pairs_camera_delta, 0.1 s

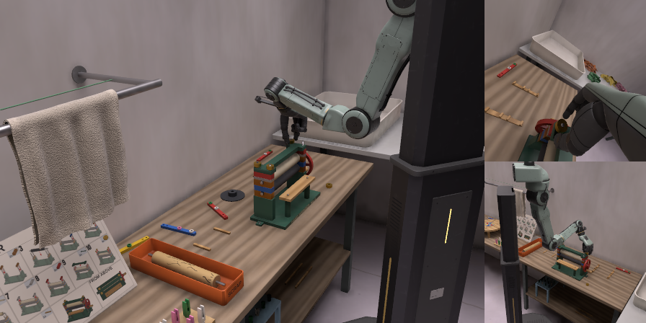R 200 -94 1828, 3 92 39, 68 -30 66, 21, tips 19 28 148, 20 84 150, 8 52 86, -13 48 77. Base. Camera 866, -3 -92 -39

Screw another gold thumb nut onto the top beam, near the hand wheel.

position x=+0 y=+0 z=+0 rotation rx=-0.6 ry=-15.2 rz=-6.5 grip=-1 thumb thumb_x=+0 thumb_y=+0 thumb_z=+0 index index_x=+0 index_y=+0 index_z=+0 middle middle_x=+0 middle_y=+0 middle_z=+3 ring ring_x=+0 ring_y=+0 ring_z=+2 | base forward=+0 left=+0 turn_left=+0.0
